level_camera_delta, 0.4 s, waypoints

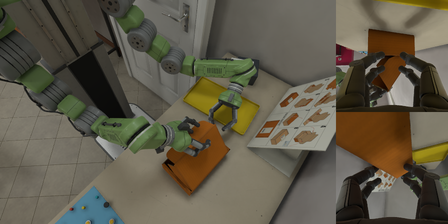R 82 587 237, 68 69 25, -41 7 91, 53, tips 19 -35 147, 18 34 146, -18 35 146, -18 -35 146. L 182 683 323, -43 47 -77, 87 -2 -49, 32, tips 19 25 146, 18 -24 146, -18 -24 146, -18 24 146. Base. Camera 1578, -4 87 50, 100 4 0

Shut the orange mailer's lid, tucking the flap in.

R500502498500500500498i500498500m500500500 L509521464511528495501t500501500i500500500m500500500r500500500 B500500500
